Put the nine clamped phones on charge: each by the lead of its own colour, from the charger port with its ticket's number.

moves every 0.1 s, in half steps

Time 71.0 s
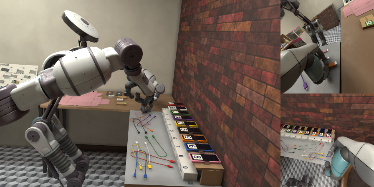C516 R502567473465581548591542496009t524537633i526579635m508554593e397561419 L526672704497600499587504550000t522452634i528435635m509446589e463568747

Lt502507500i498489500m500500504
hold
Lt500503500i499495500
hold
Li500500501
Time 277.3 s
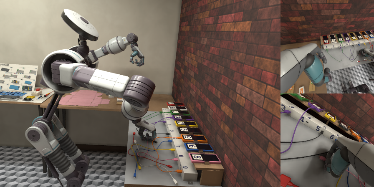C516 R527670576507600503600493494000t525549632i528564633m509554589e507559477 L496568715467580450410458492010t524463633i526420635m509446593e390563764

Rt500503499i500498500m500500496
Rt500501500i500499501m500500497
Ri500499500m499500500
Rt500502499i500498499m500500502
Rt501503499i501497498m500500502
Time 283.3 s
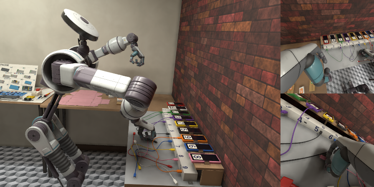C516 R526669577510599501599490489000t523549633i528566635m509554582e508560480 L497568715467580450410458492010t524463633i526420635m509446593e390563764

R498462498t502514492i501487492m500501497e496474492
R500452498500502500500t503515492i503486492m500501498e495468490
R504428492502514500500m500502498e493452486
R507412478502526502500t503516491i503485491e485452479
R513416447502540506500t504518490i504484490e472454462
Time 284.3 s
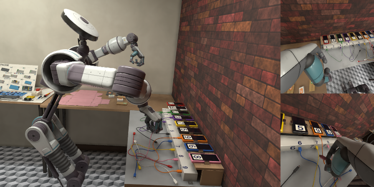C516 R533641547503600500571498429000t523549633i528566635m509556579e495546462 L496568715467580450410458492010t524463633i526420635m509446593e390563764

R523484413498560508500e477496475
R523490411496560508500e479500475
R523496409496562508500e481506479
R525500404496562506500e481508481
R527506400494560506500e483510483
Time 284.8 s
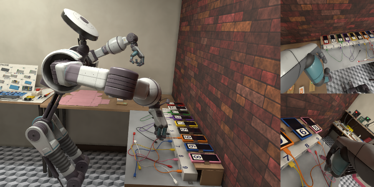C516 R539639523496600500522500402000t523549633i528566635m509556579e489546455 L496568715467580450410458492010t524463633i526420635m509446593e390563764

R526516398494560508500e483516481
R529518402494554506500e487516487
R529516410494546506500e489512489
R526516428496532504500e494510492
R529512448496522502500
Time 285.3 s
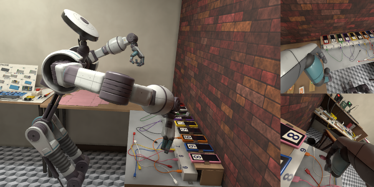C516 R546643500490599500480498402000t523549633i528566635m509556579e485549450 L496568715467580451410458491010t524463633i526420635m509446593e390563764

R534508462496514500500
R540508472498508500500
R543510482
R545508489
R546506493
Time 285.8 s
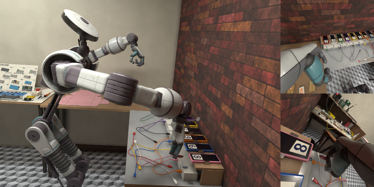C516 R558646494489599499475497403000t523549633i528566635m509556579e488551454 L496568715467580451410458491010t524463633i526420635m509446593e390563764

R538504498
R522502501
hold
hold
hold
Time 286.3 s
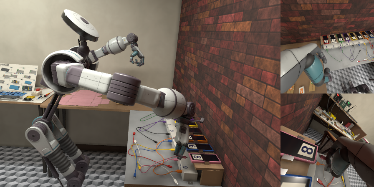C516 R562646494489599499475496403000t523549633i528566635m509556579e491552456 L496568715467580450410458492010t524463633i526420635m509446593e390563764

hold
hold
hold
hold
hold
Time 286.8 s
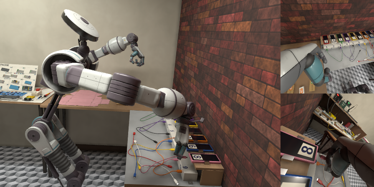C516 R562646494489599499475496403000t523549633i528566635m509556579e491552456 L496568715467580450410458492010t524463633i526420635m509446593e390563764

hold
hold
hold
R504500496504494500500
R506500494508488500500
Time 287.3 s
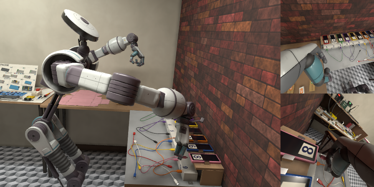C516 R562646494489599501478498402000t523549633i528566635m509556579e490552456 L497568715467580450410458492010t524463633i526420635m509446593e390563764

R506500492512482499500
R505500490512480499500
R508500492510484499500
R508500496506490500500
R508500498
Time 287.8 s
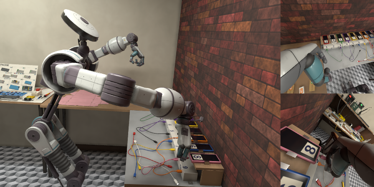C516 R564646492489599507492506401000t523549633i528566635m509556579e486551452 L496568715467580450410458492010t524463633i526420635m509446593e390563764

R510500499
R514500501
R516498501e509494510
R520498501500500498500e511492511
R526498501
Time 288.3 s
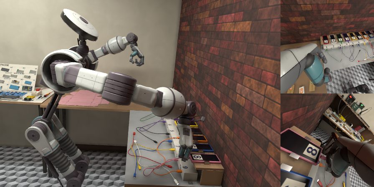C516 R566646492489599507491506401000t522550634i528566636m509556579e487550453 L496568715467580451410458492010t524463633i526420635m509446593e390563764

hold
hold
hold
R516500501
Rt506523485i505477484 L506504498i500501500
R514500501t505516490i503485489m500499503 L507514482504494504500t500496500i501504500
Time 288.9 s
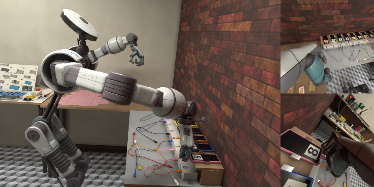C516 R567646492489599507491506401000t522550633i528566636m509556579e488551454 L496568715467580450410458492010t524463633i526420635m509446593e390563764

R510500501t503500498i500500496m500500507 L506526462508488506500
R508500502t502489499i498511499m500497510 L506542436515478509500t500499499i500501499
R504500500t502486500i498513500m499499511 L507554413521468513500t501492496i501508496m500500498
R500500500t502485501i498513501m499500507 L507560403525460517500t500499500i500501500m500500501
R494500498t501492501i499506501m500501504 L503560402529454518500t500497499i500503499m500500499
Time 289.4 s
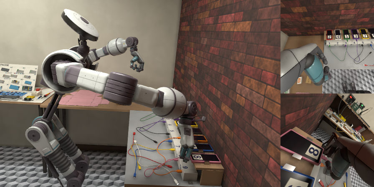C516 R567646493490599507492506401005t524540633i526577635m509553590e488550453 L497578700469584455418453469000t525457631i527427633m509446592e396558764

R492496498t500499500i500501500 L501556406529450516500t501492497i502508497m500500497
R490492497i500498500m500500501 L503552410529450514500t500502502i500498502m500500501
R484478497t500502500e496498494 L503550416527448515500t499503502i499496503m500500502e631436481
R478466495e479486481 L503548418527448515500t499506503
R469462490502498500500t500501500e468480474 L504544422527448515500
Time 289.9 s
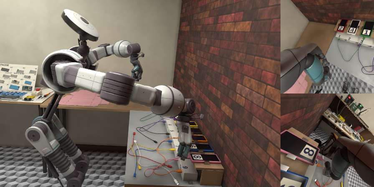C516 R564642492490599507492506401010t524537633i526579635m508554593e485549450 L498595674475591466455458421002t524458633i527425635m509446593e428543761

R459462484504494502500 L502546422525446513500
R443458477508484504500 L502544422525446511500
R424456470512474503500 L502544424525446511500e646460418
R416446467516462503500 L504542424523444511500e633448406
R414438467522454503500 L502542424523444509500e621450401
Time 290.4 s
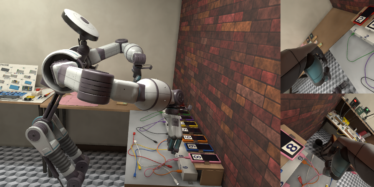C516 R547629485486598512511514402009t524537633i526579635m508554593e463545435 L499607653480595476505476403003t524459633i527425636m509446593e467529741

R420430470524450501500 L502542426520444507500e609474400
R429426476526448501500 L504544426520444507500e599496406
R437428481528448500500 L504548428518444507500e587510411
R447424483530448496500 L506546426518444505500e576514418
R447426483532450496500 L506548424516442503500e568522420
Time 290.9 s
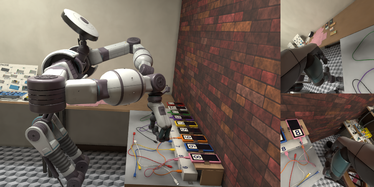C516 R528609479478594525555534424009t524537633i526579635m508554593e427551421 L499620633485598486555497416003t524459633i527425636m509446593e493527716

R449420483532450494500 L506546420516442501500e558520425
R451416485534452492500 L504550420514442499500e549540439
R449416485534452492500 L503554418514442499500e543550448
R449408487534454490500 L507554413512442497500e539544444
R449404487534456490500 L509556411510442495500e535538440
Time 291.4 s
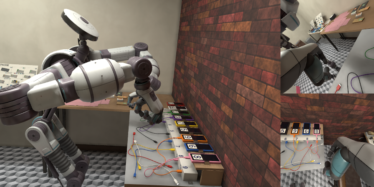C516 R513586475470587539584543467009t524537633i526579635m508554593e404560419 L501634611490599495590507457003t524459633i527425636m509446593e508537696

R451410485530464492500 L507554417508450496500e527534450
R457420486526472493500 L506548428506458496500e522530457
R467440492518482497500 L505548444504466496500
R480458495510490499500 L504550460502472496500
R490478499506494502500 L504554472500476496500
